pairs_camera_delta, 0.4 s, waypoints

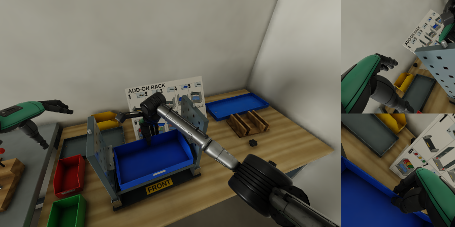R -93 114 620, 8 91 41, -42 -35 84, 0, tips 16 37 124, 22 51 126, 4 51 124, -13 49 121, -27 49 109. L -344 42 452, 11 48 87, -29 85 -44, 96, tips 15 12 123, 21 -106 124, 4 -106 125, -13 -107 122, -28 -104 102. Base. Head 0 38. Camera 633, 0 -77 -64

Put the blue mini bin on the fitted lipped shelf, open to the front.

R: position x=-5 y=-9 z=+9 rotation rx=+0.3 ry=+0.0 rz=+0.1 thumb thumb_x=+0 thumb_y=+18 thumb_z=-7 index index_x=-1 index_y=-11 index_z=-4 middle middle_x=+0 middle_y=-2 middle_z=-1 ring ring_x=+1 ring_y=-2 ring_z=-1 little little_x=+0 little_y=+0 little_z=+0 | L: position x=+0 y=+0 z=+0 | base forward=+0 left=+0 turn_left=+0.0
